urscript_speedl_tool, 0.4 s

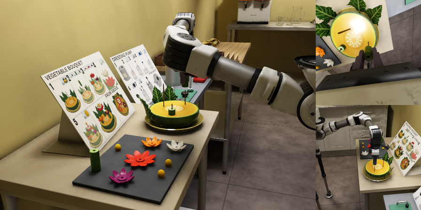R 99 327 1182, 0 100 1, 46 -1 89, 24. Base. Camera 494, -1 34 94, 100 2 0

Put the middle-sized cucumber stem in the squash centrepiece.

speedl(in_tool([-0.003, 0.001, 0.086, 0.01, 0.02, 0.00]), a=5)
rq_move(255)
set_base([0.000, 0.000, 0.000])
